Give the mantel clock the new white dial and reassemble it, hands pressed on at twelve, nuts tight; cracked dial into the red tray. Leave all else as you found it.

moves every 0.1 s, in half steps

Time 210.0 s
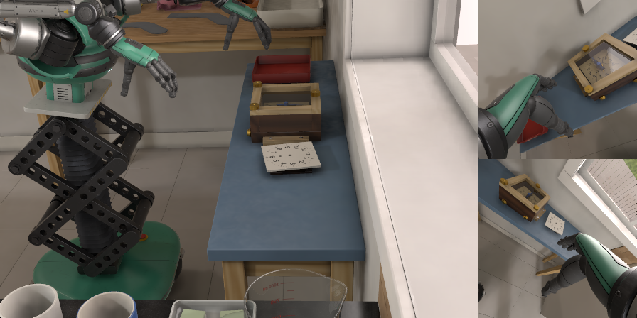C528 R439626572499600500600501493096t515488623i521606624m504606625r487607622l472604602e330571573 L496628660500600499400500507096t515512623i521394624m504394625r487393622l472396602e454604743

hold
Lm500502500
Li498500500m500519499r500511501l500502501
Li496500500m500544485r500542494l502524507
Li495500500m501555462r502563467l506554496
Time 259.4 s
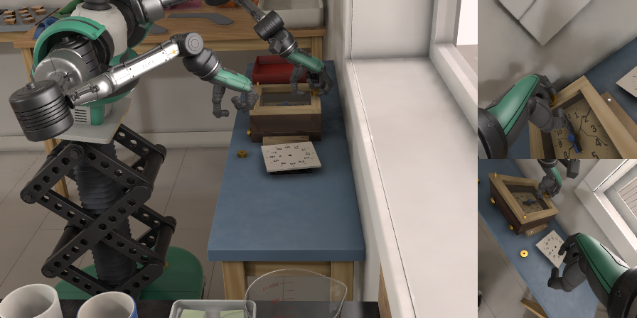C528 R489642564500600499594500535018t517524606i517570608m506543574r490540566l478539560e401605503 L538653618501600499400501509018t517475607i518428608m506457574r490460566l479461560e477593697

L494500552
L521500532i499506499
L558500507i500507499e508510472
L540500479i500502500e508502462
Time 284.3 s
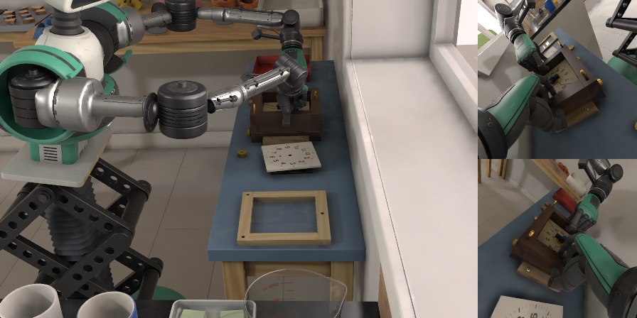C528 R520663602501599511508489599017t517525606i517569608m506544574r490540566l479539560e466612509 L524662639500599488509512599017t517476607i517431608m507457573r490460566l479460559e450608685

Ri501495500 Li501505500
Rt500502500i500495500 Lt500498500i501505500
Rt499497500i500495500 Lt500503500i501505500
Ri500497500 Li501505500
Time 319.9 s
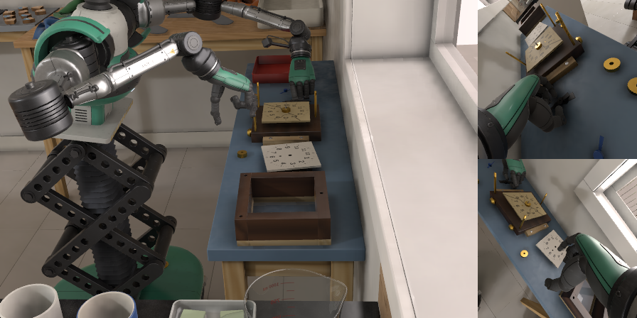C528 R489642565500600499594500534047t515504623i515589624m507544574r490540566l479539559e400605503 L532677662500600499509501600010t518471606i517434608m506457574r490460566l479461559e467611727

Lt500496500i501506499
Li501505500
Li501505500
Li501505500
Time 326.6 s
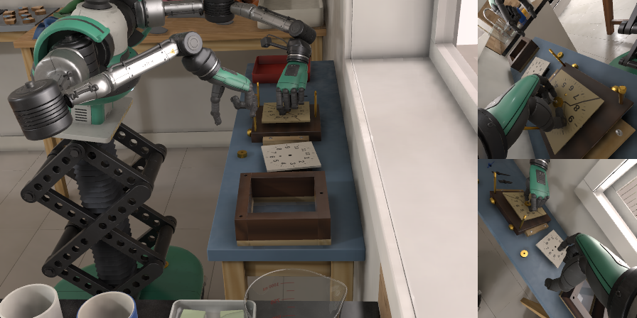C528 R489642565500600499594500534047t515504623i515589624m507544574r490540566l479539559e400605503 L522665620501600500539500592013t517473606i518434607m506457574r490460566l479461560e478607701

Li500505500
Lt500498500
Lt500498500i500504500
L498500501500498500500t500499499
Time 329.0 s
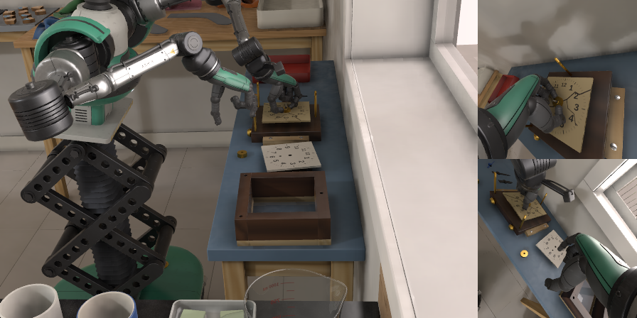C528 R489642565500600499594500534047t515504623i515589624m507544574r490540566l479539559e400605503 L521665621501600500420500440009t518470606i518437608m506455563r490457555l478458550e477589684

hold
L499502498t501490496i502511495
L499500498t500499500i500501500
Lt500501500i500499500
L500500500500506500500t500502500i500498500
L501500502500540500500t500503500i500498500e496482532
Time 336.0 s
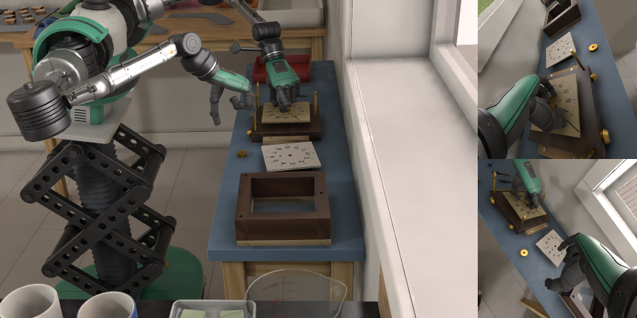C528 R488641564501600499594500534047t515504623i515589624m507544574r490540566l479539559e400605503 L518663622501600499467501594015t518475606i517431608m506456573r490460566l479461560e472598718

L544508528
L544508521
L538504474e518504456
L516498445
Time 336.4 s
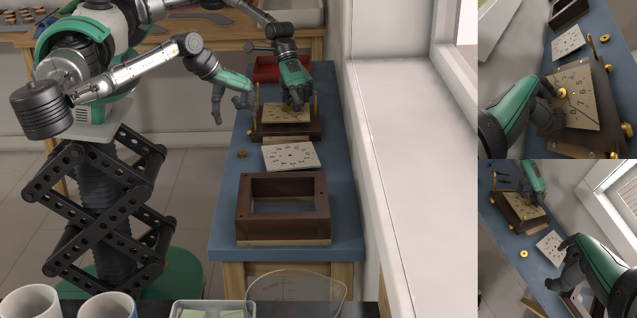C528 R489642565500600499594500534047t515504623i515589624m507544574r490540566l479539559e400605503 L527665623500600499466501594015t517475606i517431607m506457574r490460566l479461560e474600714

L481498469
L460500484
L463502474
L468500472t504500499
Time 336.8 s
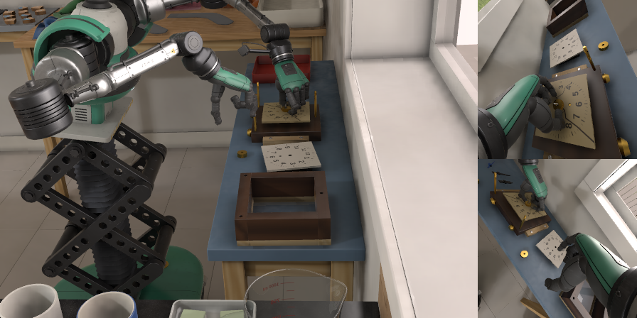C528 R489642565500600499594500535047t515504623i515589624m507544574r490540566l479539559e400604503 L522665618501600500466501594018t514477607i517432607m506457574r490460566l479461560e474599713

L479498497t504498499
L498500523t502497498e493494519
L515500527t500499499
L520498517t499500500
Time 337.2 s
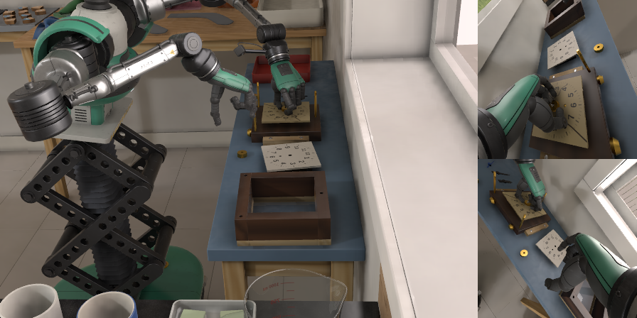C528 R489642564500600499594500534047t515504623i515589624m507544574r490540566l479539559e400605503 L520664619501600500466501594016t518475606i517432607m506456574r490460566l479461560e473598714

hold
hold
L499500498
hold
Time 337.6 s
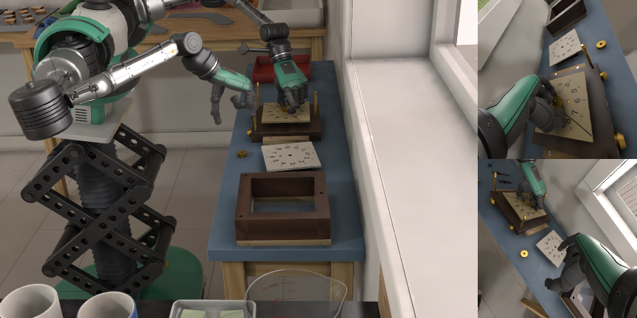C528 R489642565500600499594500534047t515504623i515589624m507544574r490540566l479539559e400605503 L522664620500600500466501594016t517475606i517432607m506456574r490460566l479461560e473598715

L506500500
L515500506
L524500501
L529498481
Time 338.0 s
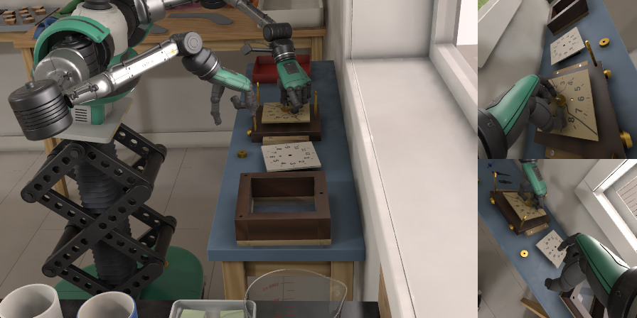C528 R489642565500600499594500534047t515504623i515589624m507544574r490540566l479539559e400605503 L525664621500600500466501594016t517475606i517432607m506456574r490460566l479461560e474599714

L512498474
L482500491
L465500495
L459500477t503499500e499482496
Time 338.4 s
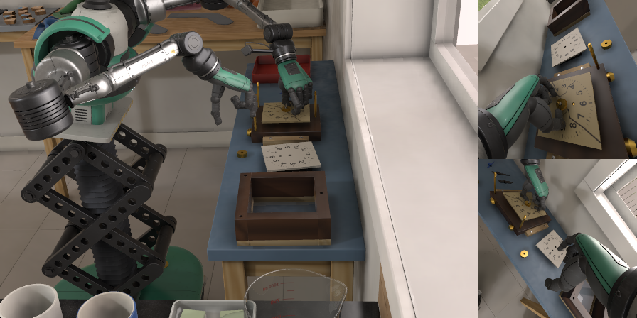C528 R489642565500600499594500534047t515504623i515589624m507544574r490540566l479539559e400605503 L524665619501600499466501594017t514476607i517432607m506456574r490460566l479461560e474599713

L459498482e499482498
L460498523t504497499e484486534
L480502551t502497498
L516498531t500499499
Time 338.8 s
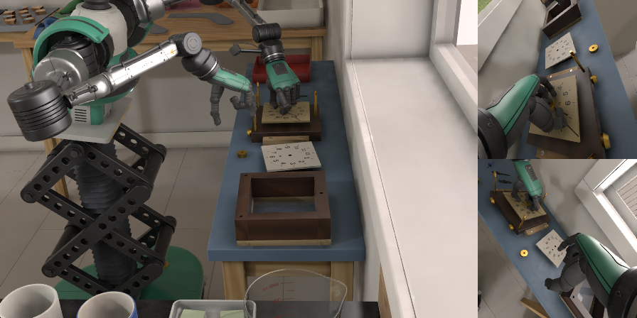C528 R488642564501600499594500534047t515504623i515589624m507544574r490540566l479539559e400604503 L517664621501600499467501594016t518475606i517432607m506456574r490460566l479461560e472596718

L540504516t499500500
L546508530
L544508521
L536502475
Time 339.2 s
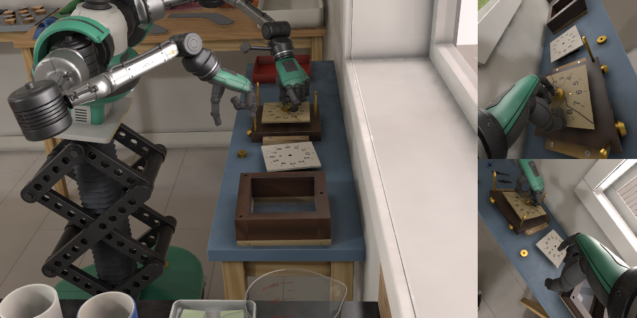C528 R489642564500600499594500534047t515504623i515589624m507544574r490540566l479539559e400605503 L525665625500600500466500594016t517475606i517430608m506457574r490460566l479461560e472599717

L513498444i500502500e522500445
L481498469e506488482
L462498485e497484505
L461502475e500486494
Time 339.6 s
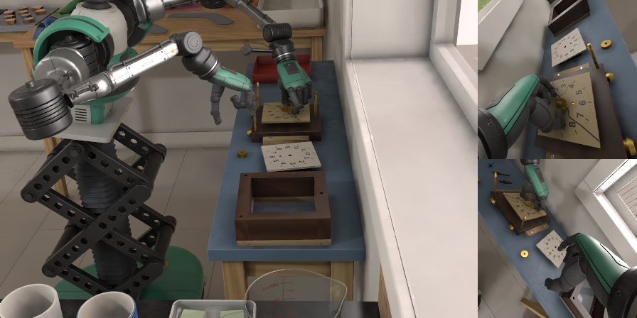C528 R489642565500600499594500535047t515504623i515589624m507544574r490540566l479539559e400604503 L523664619501600499466501594016t514476607i517432608m506457574r490460566l479461560e474598713

L465498483t503499500i500499500
L464498525t503497499
L481500552t501497499
L514500532t500499500
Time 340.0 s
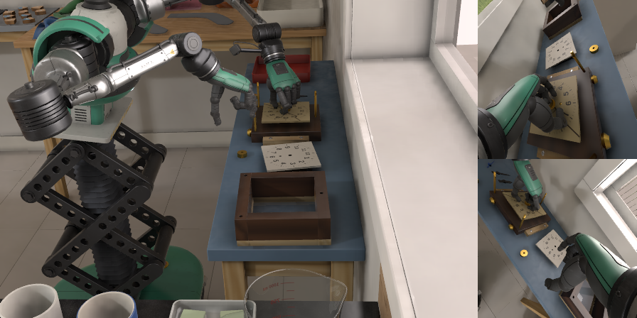C528 R488642564500600499594500534047t515504623i515589624m507544574r490540566l479539559e400604503 L517664621501600499466501594016t518475607i517431608m506456574r490460566l479461560e472597718

L540504516
L544508528t499501500
L542508519i500504499e503508495
L537502472e520502455
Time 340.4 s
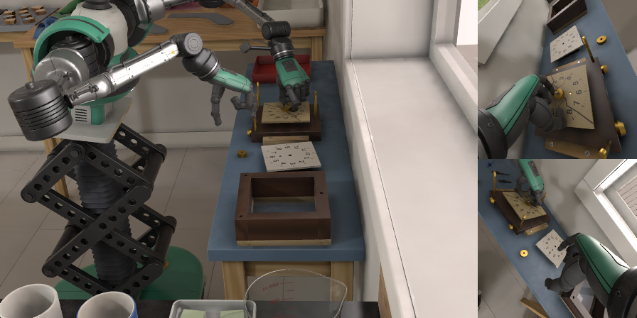C528 R489642564500600499594500534047t515504623i515589624m507544574r490540566l479539559e400604503 L525665625500600500466500594017t517475607i517429608m506457574r490460566l479461560e472599717

L516498445i500504499
L481498469i500501500
L462498485i500499500
L462502477
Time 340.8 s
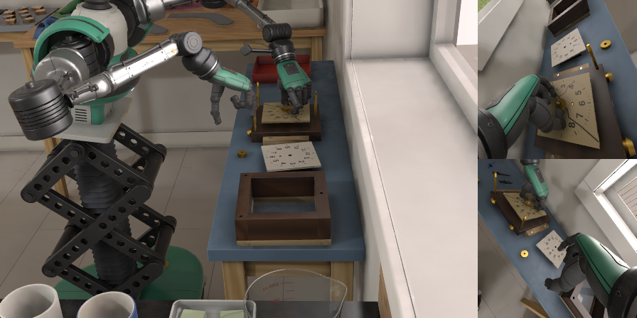C528 R489642565500600499594500535047t515504623i515589624m507544574r490540566l479539559e400605503 L523664619501600499466501594016t515476607i517432607m506457574r490460566l479461560e474598713

L465500483t503499499
L464498525e484486534
L481500552t501497499
L516500531t500499500
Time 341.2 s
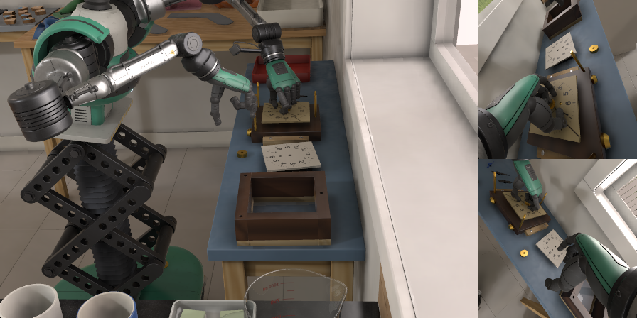C528 R488642564500600499594500534047t515504623i515589624m507544574r490540566l479539559e400605503 L516664621501600499466501594016t517475606i517431607m506456574r490460566l479461560e472596718

L541502515
L547508528
L539506519i500503500
L534502472i500505499e516506460
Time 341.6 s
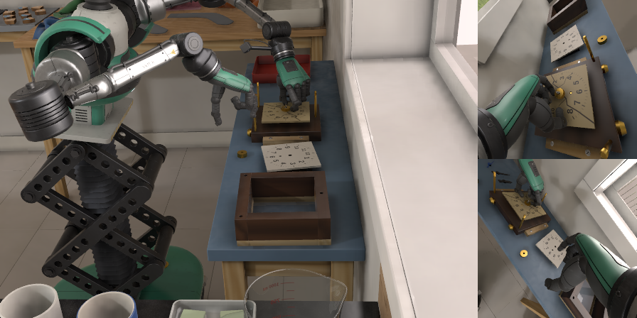C528 R489642564500600499594500534047t515504623i515589624m507544574r490540566l479539559e400605503 L525665625500600500466500594016t517474606i517430608m506457574r490460566l479461560e472599717

L515498443i500502500e520500446
L483498467e506490482
L463500487i500499500
L462502477
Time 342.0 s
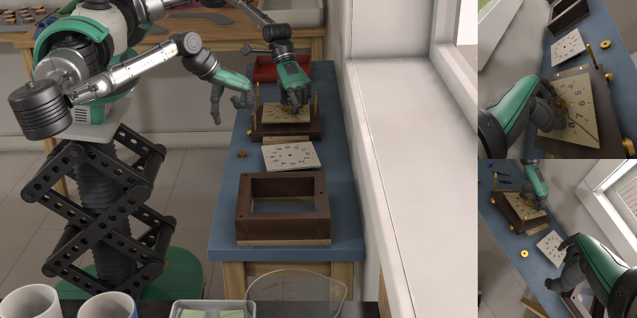C528 R489642565500600499594500535047t515504623i515589624m507544574r490540566l479539559e400605503 L523664619501600499466501594016t516476607i517432608m506457574r490460566l479461560e474598713

L471500475
L484498500
L501498526
L514498530
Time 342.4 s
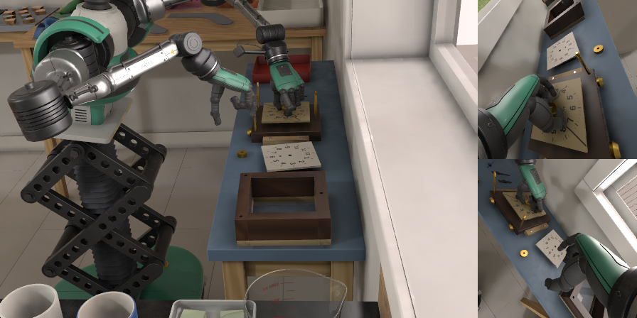C528 R489642564500600499594500534047t515504623i515589624m507544574r490540566l479539559e400605503 L520664618501600500466501594016t517475606i517431607m506457574r490460566l479461560e473597714

L517500517
L511502507
hold
hold
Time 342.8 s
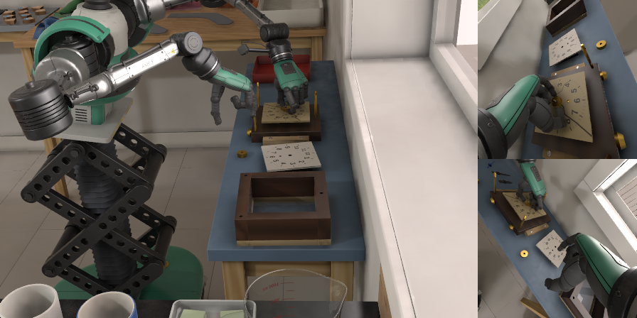C528 R489642565500600499594500534047t515504623i515589624m507544574r490540566l479539559e400605503 L522665620500600500466501594016t517475606i517431607m506456574r490460566l479461560e473598715

L500498500
Lt500495500i500505500
L500496500
L497496500
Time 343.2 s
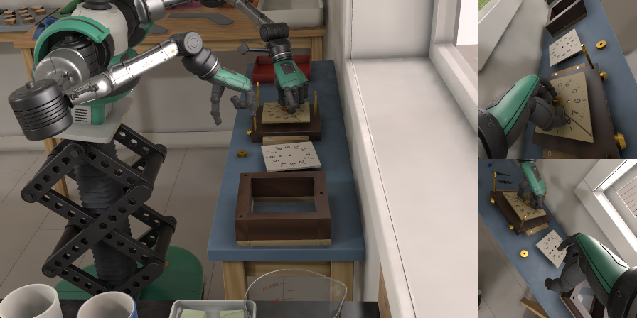C528 R489642565500600499594500534047t515504623i515589624m507544574r490540566l479539559e400605503 L522664620500600500466501594010t517471606i517434608m506457574r490460566l479461560e473598715

Lt500502500i500501500
L499498498500498500500t500499499i501503499m500500499r500500499l500500499
Lt500495498i501506497m500500497r500500497l500500497
L500498500500484500500t501492497i502509496l501500497e497476497
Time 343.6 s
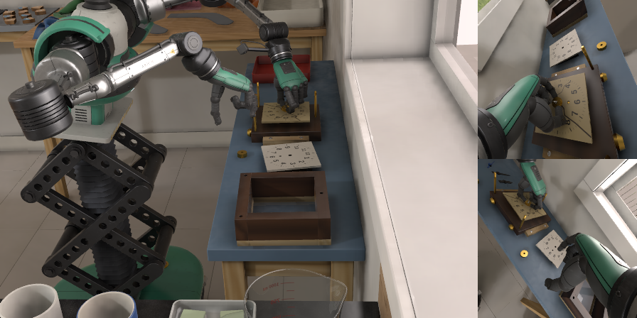C528 R489642565500600499594500534047t515504623i515589624m507544574r490540566l479539559e400605503 L522664620500600500464501593009t517471606i518436607m506457572r490460564l479461558e473598714

L498500501500458500500t500496498i500504498m500500497r500500497
L498498501500438500500t501494498i501506498m500500497r500500497l501499497e494448490
L496500501501428502500m500500497e499484493
L497500500500420500500t500493497i501508497m500500497r500500497l500500498e508524494
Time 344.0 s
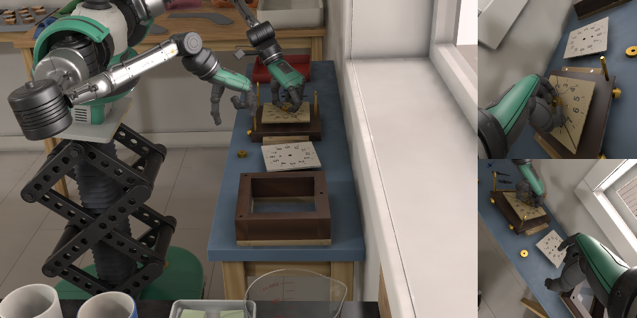C528 R489642564500600499594500534047t515504623i515589624m507544574r490540566l479539559e400604503 L521664620499600500427500569008t518470606i518436608m506456569r491460561l479460555e473590713

L498500501500412500500t500493497i501509496m500500497r499500497l500500498
L498500501500404500500i502509496m500500497l500500498
L497498500502398499500t501492498i502510496m500500497r500499498l500499498
L497496500500426497500m500500497r500499498
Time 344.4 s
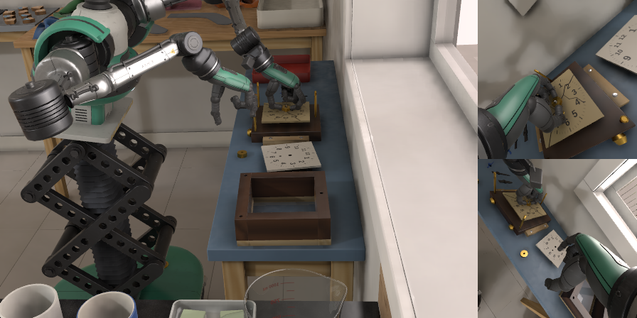C528 R489642565500600499594500534047t515504623i515589624m507544574r490540566l479539559e400605503 L521664620500600499400500508007t518469606i518437608m506456565r490459558l479460552e476593705

L497496500502466499500t500492497m500499498l500499499
L498496501
L498494501t500495498i501508497m500499499r500499499l500499499
L500490500t500498499i501505497
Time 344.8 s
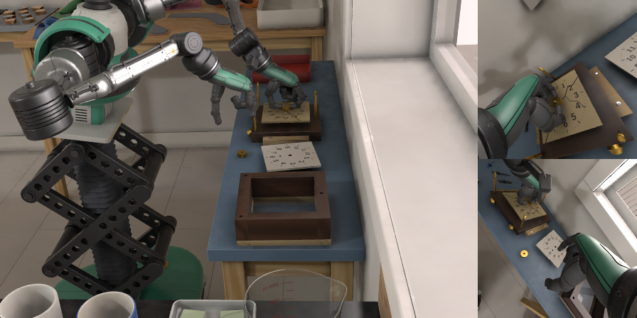C528 R489642565500600499594500534047t515504623i515589624m507544574r490540566l479539559e400605503 L521663621500600500400500500008t518469606i518437608m506455563r490459557l478459551e476593702

L500488500r500498499
L500488500
L498488501m500500501
hold
